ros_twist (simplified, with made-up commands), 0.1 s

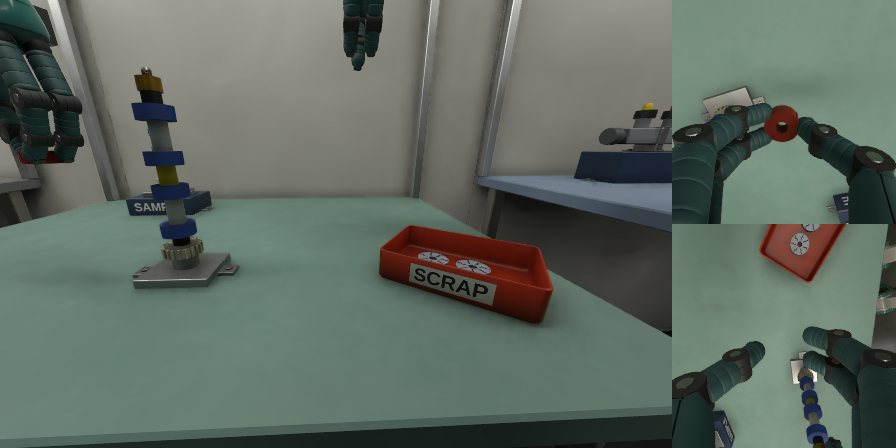R 494 -166 276, 0 1 -100, -94 35 0, 31, tips 0 -25 145, 12 24 147, -12 23 147. L 533 179 163, 0 -2 -100, 59 80 -1, 18, tips 0 18 145, 12 -18 146, -12 -17 147. Base. Head -19 18. Camera 183 -30 163, 90 -31 -30, -32 -95 0

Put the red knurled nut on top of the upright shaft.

right_twist: {linear: {x: -0.001, y: -0.018, z: 0.001}, angular: {x: 0.00, y: 0.00, z: 0.00}}
right_gripper: {position: 0.031}
right_thumb: {thumb_x: 0.000, thumb_y: 0.000, thumb_z: 0.000}
right_index: {index_x: 0.000, index_y: 0.000, index_z: 0.000}
right_middle: {middle_x: 0.000, middle_y: 0.000, middle_z: 0.000}
left_twist: {linear: {x: -0.008, y: -0.087, z: 0.199}, angular: {x: 0.00, y: -0.01, z: 0.65}}
left_gripper: {position: 0.004}
left_thumb: {thumb_x: 0.000, thumb_y: 0.000, thumb_z: 0.000}
left_index: {index_x: 0.000, index_y: 0.000, index_z: 0.000}
left_middle: {middle_x: 0.000, middle_y: 0.000, middle_z: 0.000}
cmd_vel: {linear: {x: 0.000, y: 0.000}, angular: {z: 0.00}}
head: {pan: 0.00, tilt: 0.00}
